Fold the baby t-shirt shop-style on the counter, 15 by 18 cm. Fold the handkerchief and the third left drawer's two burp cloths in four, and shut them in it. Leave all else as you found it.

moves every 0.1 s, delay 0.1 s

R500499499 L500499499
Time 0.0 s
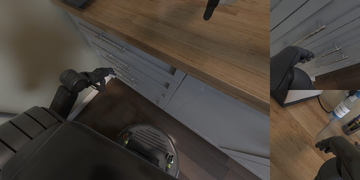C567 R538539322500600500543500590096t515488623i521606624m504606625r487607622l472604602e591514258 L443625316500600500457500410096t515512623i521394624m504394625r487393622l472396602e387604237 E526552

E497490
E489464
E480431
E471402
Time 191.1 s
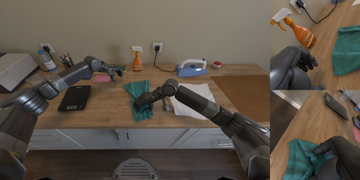C548 R511633332498600501401498514067t516511627i520586629m504599626r487597622l472598606e599596287 L466619387510599510436514425044t515483625i521424625m504424625r488423622l472421609e399575302 E500548

R500488499i501515497
hold
hold
Rm500501500l500501500
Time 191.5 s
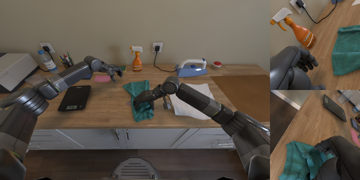C548 R511630332498600500401498514093t515493625i521601626m504601625r487602622l472600604e599594288 L466619387510599510436514425044t515483625i521424625m504424625r488423622l472421609e399575302 E500548

R500499499
hold
hold
R505496500500501500500t500503500i500499500m500497500r500497500l500498501 L500498491t500496500i500504500m500504500r500504500l501503500
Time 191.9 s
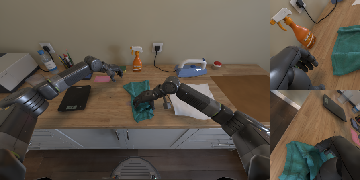C548 R511630332498600500401498514094t515493625i521601626m504601626r487602622l472601604e599594288 L466619387510599510436514425044t515483625i521424625m504424625r488423622l472421609e399575302 E500548

R510494501500503501500t500509500i500493500m500491500r500491500l500494503 L501497482501500500500t500490498i500505499m500503499l501504500
R517490502501505502500t500511500i500490500m500488500r500488500l500491504 L501497471501500499500t500497500i500502500m500502500r500502500l500501500
R522489502501507502500t499510500i500490500m500488500r500489500l500492504 L503496464502500499500t500493499i500504500m500502500r500501500l500502500
R526487504501508502500t499510500i500491500m500488500r500488500l501490502 L505496457502500498500t501484496i500509498m500505499l500501500
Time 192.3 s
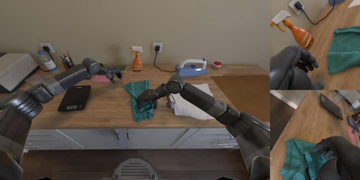C548 R517627333496600501402496520071t515504625i521591626m504589626r487590622l472593608e604593284 L467618378511599512436516425034t515476624i521428625m504427625r488426622l472424610e392576297 E500548

R529488506500509503500t500511500i500491500m500488500r500488500l501489501 L507497452502500498500t500502500i500500501m500501500
R531490508500509503500t500510500i500491500m500488500r500488500l500490500 L509498451502500498500i500497500
R532493508500509503500t500509500i500491500m500488500r500488500l499494499 L511499452502500498500i500495501
R533496508501509503500t500509500i500489500m500487500r500488500l499492499 L515500453503500497500
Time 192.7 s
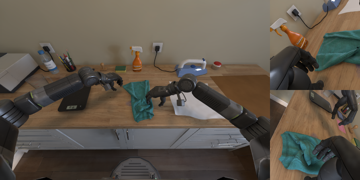C548 R529623337493600502406492532046t515516625i521580626m504574626r487575622l473579609e612589278 L470618359513598516437521425034t515477624i521429625m504428625r488427622l473425609e384579288 E500548

R533497509501509503500t500510500i500487500m500487500r500487500l500489500 L519502454505500496500e492511484
R532499510501508502500t500510499i500486499m500494499r500494500l500488500 L525504458506500495500
R531499510501508501500t500511499i500492499m500496499r500495500l500495500 L530505462506500495500
R529500510501507501500t500504500i500494500m500498500l500495500 L531506468505500495500
